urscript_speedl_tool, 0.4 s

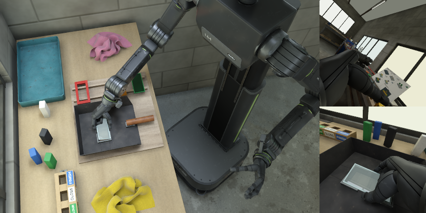R -214 1320 662, 16 86 -49, -97 4 -25, 29, tips 12 10 105, 13 67 105, 5 37 59, -9 34 53, -18 33 48. L 294 1102 361, -94 -1 -34, -33 26 91, 81, tips 13 10 103, 18 -89 104, 3 -89 105, -11 -90 102, -24 -88 86. Base. Camera 1344, 2 86 51, 100 -2 0

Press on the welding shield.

speedl(in_tool([0.000, 0.000, 0.000, 0.00, 0.00, 0.00]), a=5) # right
rq_move(153) # right
set_thumb([0.000, -0.003, 0.000]) # right
set_index([0.000, 0.004, 0.000]) # right
set_middle([0.000, 0.000, 0.000]) # right
set_ring([0.000, 0.000, 0.000]) # right
set_little([0.000, 0.000, 0.000]) # right
speedl(in_tool([0.000, 0.000, 0.000, 0.00, 0.00, 0.00]), a=5) # left
rq_move(0) # left
set_thumb([0.000, 0.000, 0.000]) # left
set_index([0.000, 0.000, 0.000]) # left
set_middle([0.000, 0.000, 0.000]) # left
set_ring([0.000, 0.000, 0.000]) # left
set_little([0.000, 0.000, 0.000]) # left
set_base([0.000, 0.000, 0.000])
